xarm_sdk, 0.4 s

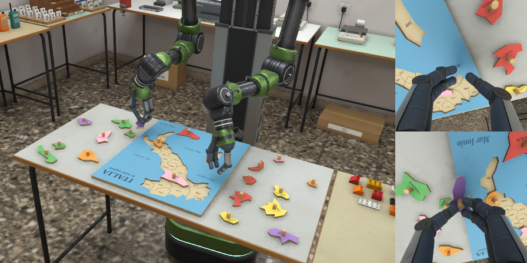R 317 -285 84, 2 8 -100, 18 98 9, 4, tips 0 -12 146, 12 11 147, -12 6 146. L 505 85 72, 2 -9 -100, 62 78 -6, 16, tips 0 17 145, 12 -16 147, -12 -16 147. Base. Camera 1589 337 828, -83 -25 -49, -33 94 6
right.set_servo_cartesian([317.0, -284.9, 83.9, 175.1, 0.4, 169.5])
right.set_gripper_position(25)
right.move_thumb(0.0, -12.2, 145.5)
right.move_index(11.5, 10.7, 147.0)
right.move_middle(-11.5, 6.4, 145.7)
left.set_servo_cartesian([505.5, 84.9, 71.8, -176.4, 4.2, 141.5])
left.set_gripper_position(106)
left.move_thumb(0.0, 17.0, 145.3)
left.move_index(11.5, -16.2, 146.5)
left.move_middle(-11.5, -15.5, 146.7)
base.move(0.0, 0.0, 0.0)

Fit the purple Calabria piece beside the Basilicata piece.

right.set_servo_cartesian([301.6, -206.1, 75.7, 174.1, 4.1, 164.5])
right.set_gripper_position(0)
right.move_thumb(0.0, -10.6, 145.1)
right.move_index(11.5, 7.0, 145.6)
right.move_middle(-11.5, 7.3, 146.2)
left.set_servo_cartesian([548.7, 171.5, 64.3, -177.2, 6.3, 136.4])
left.set_gripper_position(108)
left.move_thumb(0.0, 17.3, 145.7)
left.move_index(11.5, -16.8, 147.3)
left.move_middle(-11.5, -15.4, 146.8)
